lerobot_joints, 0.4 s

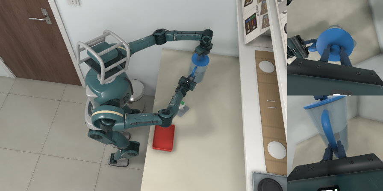R joints 83 -6 -116 63 -33 -11 -48, 565 243 116, 47 82 -31, 87 -50 -1, 16. L joints 90 32 -68 50 75 -106 -39, 608 321 232, 1 0 -100, 81 58 1, 30. Torso joints 378. Base. Camera 259 -766 1548, -2 51 -86, 100 3 0
{"right_j1.pos": 82.8, "right_j2.pos": -6.4, "right_j3.pos": -115.6, "right_j4.pos": 62.7, "right_j5.pos": -32.5, "right_j6.pos": -11.4, "right_j7.pos": -48.3, "right_grip.pos": 14, "left_j1.pos": 89.8, "left_j2.pos": 32.1, "left_j3.pos": -68.0, "left_j4.pos": 49.7, "left_j5.pos": 74.9, "left_j6.pos": -106.2, "left_j7.pos": -39.1, "left_grip.pos": 28, "t1.pos": 378.0, "forward.pos": 0.0, "left.pos": 0.0, "turn_left.pos": 0.0}

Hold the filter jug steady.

{"right_j1.pos": 82.8, "right_j2.pos": -6.4, "right_j3.pos": -115.6, "right_j4.pos": 62.7, "right_j5.pos": -32.5, "right_j6.pos": -11.4, "right_j7.pos": -48.3, "right_grip.pos": 0, "left_j1.pos": 91.9, "left_j2.pos": 39.9, "left_j3.pos": -65.9, "left_j4.pos": 55.7, "left_j5.pos": 75.9, "left_j6.pos": -111.1, "left_j7.pos": -46.3, "left_grip.pos": 0, "t1.pos": 377.9, "forward.pos": -0.2, "left.pos": 0.0, "turn_left.pos": 0.0}
